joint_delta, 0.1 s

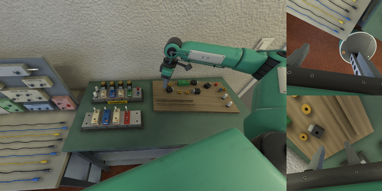R joints 88 61 -88 112 -90 91 6, 531 -316 124, -1 0 -100, -70 71 1, 44. L joints 7 99 16 123 111 -104 36, 382 448 290, 0 0 -100, 0 -100 0, 110. Torso joints 623. Base. Head -20 49. Camera 127 -27 562, 62 -23 -75, -34 -94 0

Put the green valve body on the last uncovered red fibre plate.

R484545503452485488277500 L499501500500500501500500 B500500500
